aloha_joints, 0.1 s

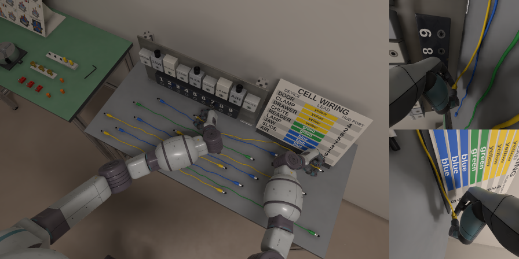R joints 91 41 -73 53 9 -61 27, 960 -623 47, -5 -79 -61, 99 -12 7, 1, tips 24 42 133, 27 72 135, 9 56 78. L joints 81 -2 -55 57 -22 -87 21, 941 21 47, 12 78 -61, -99 10 -7, 0, tips 24 -43 133, 27 -72 135, 9 -56 79. Torso joints 442. Base. Camera 365 -266 1279, 37 20 -91, 46 -89 0
[1.415, -0.029, -0.964, 1.000, -0.385, -1.523, 0.373, 0.00, 0.024, -0.043, 0.133, 0.027, -0.072, 0.135, 0.009, -0.056, 0.079, 1.596, 0.707, -1.271, 0.926, 0.151, -1.061, 0.472, 0.01, 0.024, 0.042, 0.133, 0.027, 0.072, 0.135, 0.009, 0.056, 0.078, 0.442, 0.000, 0.000, 0.000]

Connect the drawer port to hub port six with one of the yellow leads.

[1.442, -0.034, -0.995, 0.957, -0.354, -1.506, 0.398, 0.00, 0.025, -0.051, 0.129, 0.028, -0.065, 0.132, 0.009, -0.056, 0.078, 1.598, 0.707, -1.270, 0.926, 0.152, -1.062, 0.470, 0.00, 0.025, 0.047, 0.130, 0.028, 0.066, 0.132, 0.009, 0.055, 0.079, 0.441, 0.000, 0.000, 0.000]
